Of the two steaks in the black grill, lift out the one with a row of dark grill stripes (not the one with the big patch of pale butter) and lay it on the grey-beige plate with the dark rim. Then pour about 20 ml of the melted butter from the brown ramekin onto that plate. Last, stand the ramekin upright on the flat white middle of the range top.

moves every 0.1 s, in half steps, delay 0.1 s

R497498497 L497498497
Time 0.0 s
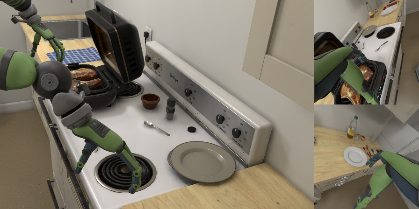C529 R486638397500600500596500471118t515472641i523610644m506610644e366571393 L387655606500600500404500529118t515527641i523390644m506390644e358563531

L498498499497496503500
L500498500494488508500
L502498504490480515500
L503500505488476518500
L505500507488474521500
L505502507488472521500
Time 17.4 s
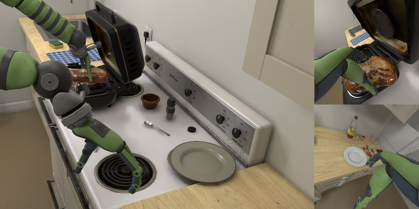C529 R486638398500600500596500471118t515472641i523610644m506610644e366571393 L438672602518598511527506404084t517506647i526404646m501408644e365564532

L592504394498536499500
L598506399500536500500
L604508404500534500500
L608508410500534500500
L609510414498534499500
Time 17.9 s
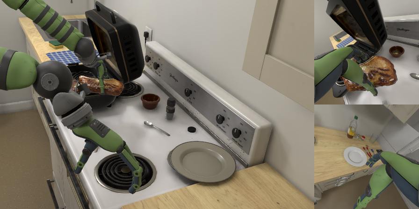C529 R486638398500600500596500471118t515472641i523610644m506610644e366571393 L459674581520598506503505400084t517506647i526404646m501408644e370566535

L611512415500534497500
L614512418500534497500e563534536
L614512418501532498500
L613510419500532500500
L613510419500532500500
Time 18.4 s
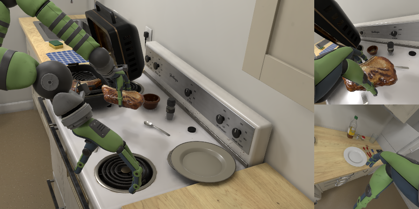C529 R486638398500600500596500471118t515472641i523610644m506610644e366571393 L483678564521598501480505402084t517506647i526404646m501408644e383573542

L615510416498534499500
L614512418500534497500
L614512418500534497500
L614512418500532497500e584560514
L614512418501532498500
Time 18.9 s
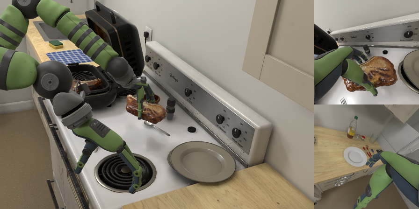C529 R486638398500600500596500471118t515472641i523610644m506610644e366571393 L507681547520598495457505410084t517506647i526404646m501408644e399583545

L614512418501532498500
L614512418501534498500
L614510418498534499500
L614510418498534499500
L614510418500532497500e586580480
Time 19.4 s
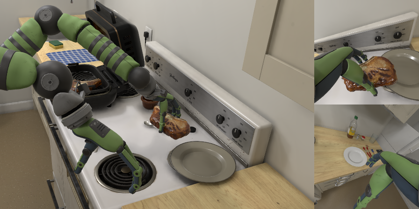C529 R486638398500600500596500471118t515472641i523610644m506610644e366571393 L530685531518598490437504422084t517506647i526404646m501408644e417597544

L614512418500532497500
L613512419500532497500
L609518424500530497500
L599524429500528497500
L577540444500522497500
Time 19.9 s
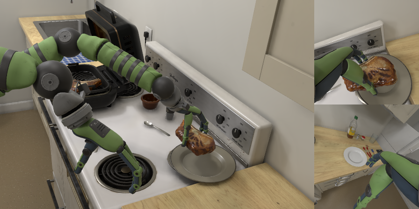C529 R486638398500600500596500471118t515472641i523610644m506610644e366570393 L553689515516598486422504437084t517506647i526404646m501408644e434614536

L552552462500516497500
L525554479
L509544492e518538494
L501526496
hold
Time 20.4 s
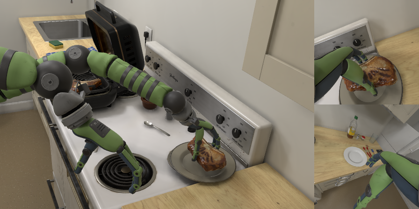C529 R486638398500600500596500471118t515472641i523610644m506610644e365570393 L561700510515598485418504443084t517506647i526404646m501408644e440624533

hold
hold
hold
L507506501
L514516501
L517524501
